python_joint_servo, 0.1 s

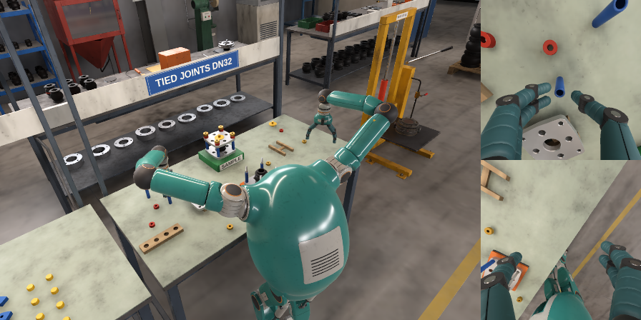R joints 28 124 -3 111 123 -86 155, 367 -412 222, 0 0 -100, -66 -75 1, 121, tips 0 -70 145, 12 68 146, -12 68 147. L joints 115 85 -108 92 -72 72 6, 508 396 77, 1 -1 -100, 95 -32 1, 30, tips 0 24 146, 12 -23 147, -12 -23 147. Torso joints 442. Base. Camera -786 547 1111, 76 -32 -57, -42 -90 -5
right.servo_j([0.494, 2.163, -0.046, 1.930, 2.154, -1.500, 2.706])
right.gripper.move(0.121)
right.move_thumb(0.000, -0.070, 0.145)
right.move_index(0.012, 0.068, 0.146)
right.move_middle(-0.012, 0.068, 0.147)
left.servo_j([2.010, 1.483, -1.880, 1.606, -1.257, 1.250, 0.108])
left.gripper.move(0.030)
left.move_thumb(0.000, 0.024, 0.146)
left.move_index(0.012, -0.023, 0.147)
left.move_middle(-0.012, -0.023, 0.147)
torso.move(0.442)
base.move(0.000, 0.000, 0.000)

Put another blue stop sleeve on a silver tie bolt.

right.servo_j([0.493, 2.163, -0.045, 1.930, 2.154, -1.500, 2.706])
right.gripper.move(0.120)
right.move_thumb(0.000, -0.069, 0.145)
right.move_index(0.012, 0.068, 0.147)
left.servo_j([1.985, 1.477, -1.884, 1.607, -1.267, 1.221, 0.109])
left.move_thumb(0.000, 0.025, 0.146)
left.move_middle(-0.012, -0.023, 0.146)
